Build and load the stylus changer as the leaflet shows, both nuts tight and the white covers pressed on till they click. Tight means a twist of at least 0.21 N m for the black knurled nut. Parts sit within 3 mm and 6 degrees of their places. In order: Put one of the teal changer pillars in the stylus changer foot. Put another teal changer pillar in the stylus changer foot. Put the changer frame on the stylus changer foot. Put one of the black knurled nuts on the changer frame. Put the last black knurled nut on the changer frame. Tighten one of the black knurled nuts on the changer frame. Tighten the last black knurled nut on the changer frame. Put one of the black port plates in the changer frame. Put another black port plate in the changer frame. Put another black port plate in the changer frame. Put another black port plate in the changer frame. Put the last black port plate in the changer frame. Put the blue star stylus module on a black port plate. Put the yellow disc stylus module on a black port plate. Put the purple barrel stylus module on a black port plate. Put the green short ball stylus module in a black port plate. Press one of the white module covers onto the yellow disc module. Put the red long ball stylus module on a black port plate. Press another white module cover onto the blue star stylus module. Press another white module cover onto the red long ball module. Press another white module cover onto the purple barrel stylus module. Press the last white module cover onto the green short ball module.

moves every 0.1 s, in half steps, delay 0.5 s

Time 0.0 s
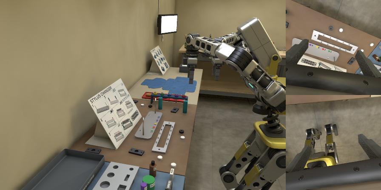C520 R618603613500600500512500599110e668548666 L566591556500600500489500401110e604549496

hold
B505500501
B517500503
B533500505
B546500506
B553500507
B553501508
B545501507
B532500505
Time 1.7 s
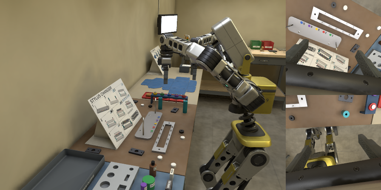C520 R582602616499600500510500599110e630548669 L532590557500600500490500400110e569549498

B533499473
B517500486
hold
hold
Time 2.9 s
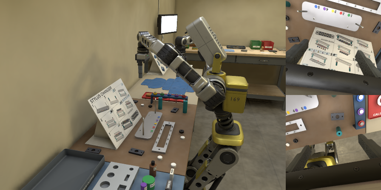C520 R563603631500600500527500596110e620548676 L503591583500600500473500404110e530549517

R500496519498506503500e517508506
R501494526497508505500e526510507
R502494532497510505500e532516510
R503494537496510507500e534524514
R506496541493510508500e538530514
R506498544493512508500e541536518
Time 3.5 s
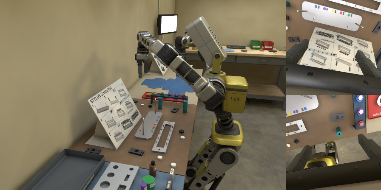C520 R562602633499600499529501596110e622549677 L503591583500600500473500404110e530549517

R508500545490512508500e538542518
R508504545490512508500e538548518
R508508545489510507500e535554519
R506514541486508508500e527562521
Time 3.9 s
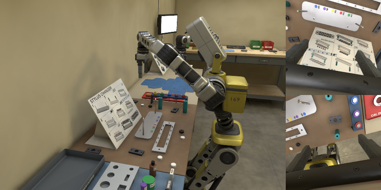C520 R563601640494600496536506593110e629554679 L502591583500600500473500404110e530549517

R504518535486504508500e522566522
R502524527485500505500e513568522
R496528521485496505500e499570521
R490532513485494505500e490570520
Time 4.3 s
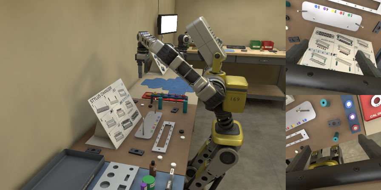C520 R565602650487599490543515589110e637565684 L503591583500600500473500404110e530549517

R486532503486490503500e477566519
R480534495489486503500e467562520
R475534487492480502500
R470530480495478501500e441554516
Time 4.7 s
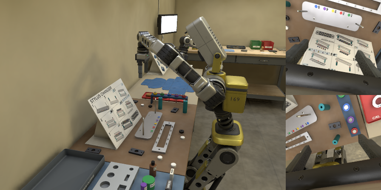C520 R565606657482596478543528586110e640581689 L503591583500600500473500404110e530549517

R467526473500476500500e434544512 Le500496500
R466522468503474499500e431530510
R467518466506472501500e430518504
R467516466509472501500e427508500
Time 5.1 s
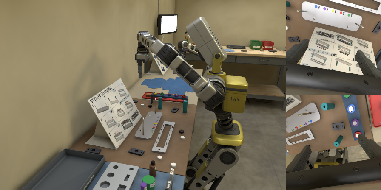C520 R562613657481593467535537586110e634594692 L503591583500600500473500404110e530549517

R469510467513472498500e430498500
R472508469515472498500e430488495
R474506470517474499500e437482492 Le499500502
R476504474519476500500e443476489 Le499500502
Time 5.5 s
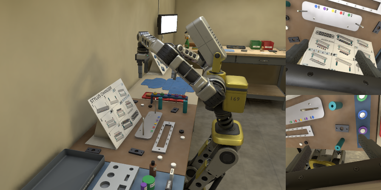C520 R555618651488593464518537591110e619601694 L502591583500600500473500404110e530549517

R479502480521480501500e449474488
R482500484521482501500e456472487
R485498486519484500500e460468485
R487498490517486499500e468472487
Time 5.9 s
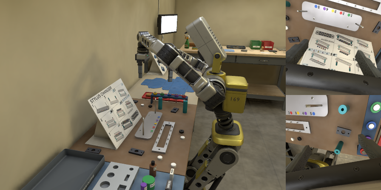C520 R548621644496596472499528596110e604599693 L502591583500600500473500404110e530549517

R490496494516490500500e474476489
R490496497513492501500e480478490
R495498497509494501500e486482492
R496498500507496500500
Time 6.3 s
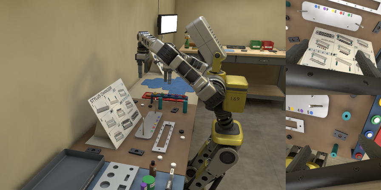C520 R544621640499599487484513598110e594593691 L502591583500600500473500404110e530549517

R498500499
R498500499
hold
hold
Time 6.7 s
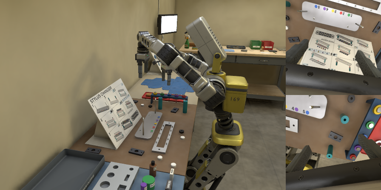C520 R541620639500600498476502597110e589588689 L503591583500600500473500404110e530549517

R497514505500498504500
R490532513499498506460
R481558524497500510460
R472578530496500514460
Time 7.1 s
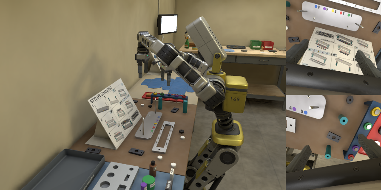C520 R541620638500600500475500597110e588588688 L503591583500600500473500404110e530549517

R470588533496500519480
R471584532496500519500
R482566522497500512500
R489544510498500508500
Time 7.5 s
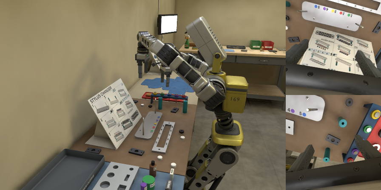C520 R539627641496600499475500597070e591591690 L503591583500600500473500404110e530549517

R495522504
hold
hold
hold
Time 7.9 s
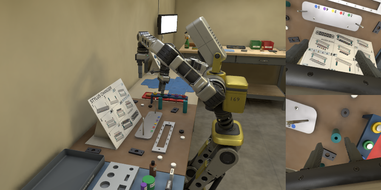C520 R533644647485599496475500597050e599599692 L503591583500600500473500404110e530549517

R500522500 L502486497500498500500
R498544499e502504501 L505478489500494500500
R500554500e501512498 L513494456500482500500
R500550500e501516498 L523520420500470500500
R501534498e501512498 L527532402500464500500
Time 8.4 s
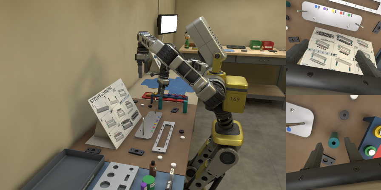C520 R533647648483598496475500597050e600600692 L502591583500600500473500404110e530549517

R501516498500500500460e502506501 L531534399500464500500
R500504500500500500460 L531532399500462500500
R500502500500500500462 L531534399498462499500
L531534399499462497500
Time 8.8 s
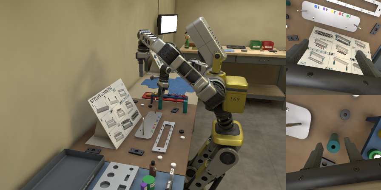C520 R533656648483598495475500597050e600602692 L504589576500600500482500402110e532546507

L529534398498464499500e541530406
L529534398500464500500e546536409
L530532401500464500500e541558410
L530534401498462499500e535578411
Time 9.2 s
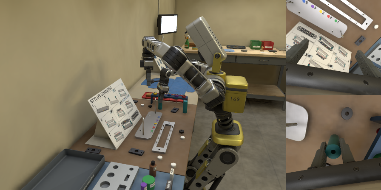C520 R533659648483599495475500597029e600603692 L511596555499600500510501401110e537549484

R500496500 L528534400498462499500e538590418
R500482500 L528532400498464499500e542598427
R500464496 L527532406498466499500
R499446474500498500500 L518532436498474499500
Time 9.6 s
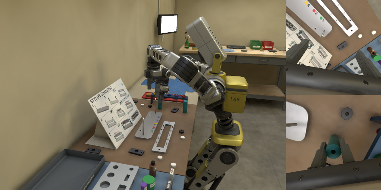C520 R533659648483598495475500597029e600603692 L517604533499600501537501407110e546559464

R498434450500494500500 L508530467498484499500
R498438426500494500500 L502518489
R499450408500494500500e427478474 L500506496498498499500
R500456400500492500500e417478466
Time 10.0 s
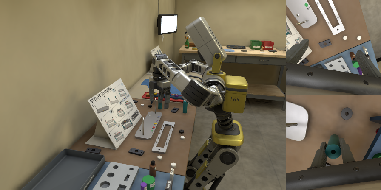C520 R533657648483598495475500597029e600602692 L523611512500600501561501420110e555580448

R498458398500492500500e417478459
R496460399500494500500e417474452
R491460399500494500500e415470439
R485462397498492499500e419470432
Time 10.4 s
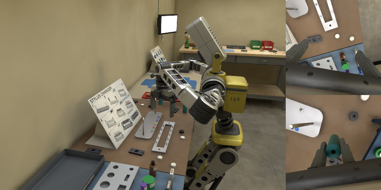C520 R532644635483598495471500596029e589598689 L525616506500600501568500427110e557585445

R477466399498492499500
R470470400499492502500
R465472399499492502500
R459476402499494502500
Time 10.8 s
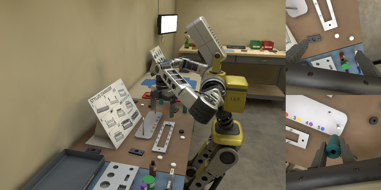C520 R532636614484598495466499594029e570593678 L525616505500600500569500427110e557585445

R455478405499494502500
R449480406499492502500
R447480407499492502500
R447482407500494500500
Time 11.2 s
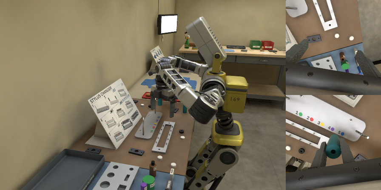C520 R526629592484599494461500592029e555587660 L525616505500600500569500427110e557585445

R447482407499494502500
R448482408499492502500e493482395
R452484417499492502500e502484401
R468502445e503496434
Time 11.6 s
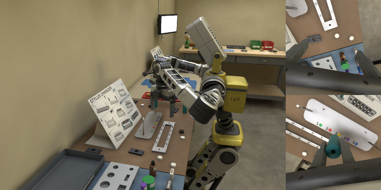C520 R516624571485599493456500590029e546584640 L525616505500600500569500427110e557585445

R482516475
R491514495
hold
L500500500
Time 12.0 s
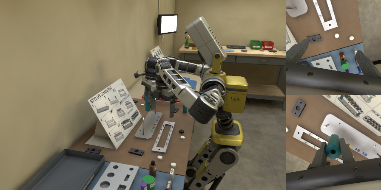C520 R505620551486599492452500588029e544581617 L525616505500600500569500427110e557585445

hold
R499502502
R499512502
R500524500
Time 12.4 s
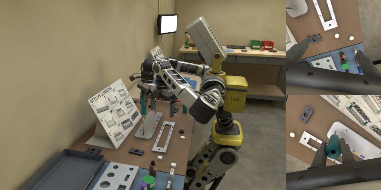C520 R502623546485598491451500587029e544582613 L525616505500600500569500427110e557585445

R500526500
R500524500
hold
R500504500
hold
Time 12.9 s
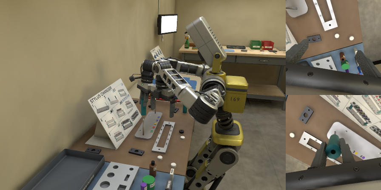C520 R502624546485598491451500587029e544584613 L525616505500600500569500427110e557585445

hold
R500510500
R500518500
R500518500
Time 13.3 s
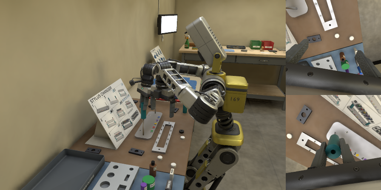C520 R502629546485598491451500587029e543585614 L525616505500600500569500427110e557585445

R499510502
R500506500
R501502498
R503500499
R503500502
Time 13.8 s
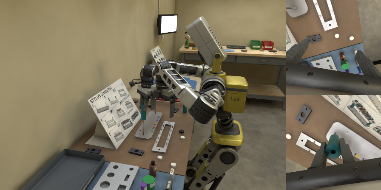C520 R502631546485598491451500587029e543587614 L525616505500600500569500427110e557585445

R502504501
R500506500
R500504500
hold
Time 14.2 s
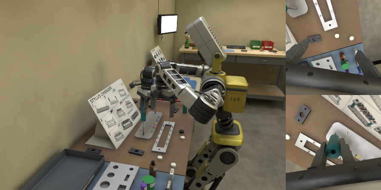C520 R502632546485598491451500587029e543588614 L525616505500600500569500427110e557585445

R500500500
hold
R500502500
R500516500
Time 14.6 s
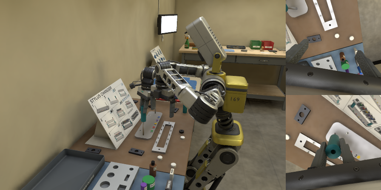C520 R502633546485598491451500587029e543588614 L525616505500600500569500427110e557585445

R500534500
R500554500
R500568500
R500570500e497532501
R500566500e499526502
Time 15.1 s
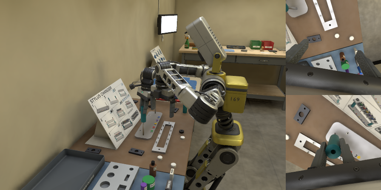C520 R502635546485598491451500587029e543589615 L525616505500600500569500427110e557585445

R502548501
R502530501500500500513
R500512500
hold
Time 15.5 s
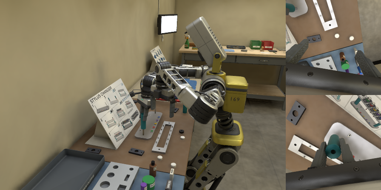C520 R502649546485598491451500587029e542596615 L525616505500600500569500427110e557585445

hold
R500498500
R500486500
R500466500
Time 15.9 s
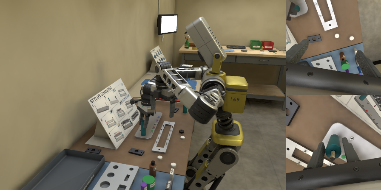C520 R502656546485598491451500587042e542599615 L525616505500600500569500427110e557585445

R500438500
R504418505
R525434529501504494500
R547464554503510490500
R561490572505512489500e504486575
